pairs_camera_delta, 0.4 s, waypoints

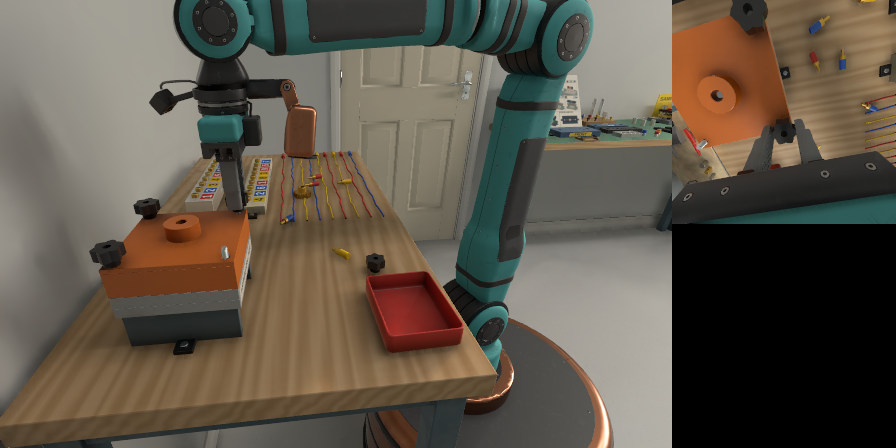R -147 -41 535, 1 89 45, -9 -45 89, 30. Camera 349, -1 -89 -45

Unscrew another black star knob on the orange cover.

position x=+0 y=-1 z=+0 rotation rx=-0.1 ry=+3.0 rz=+1.7 grip=-30
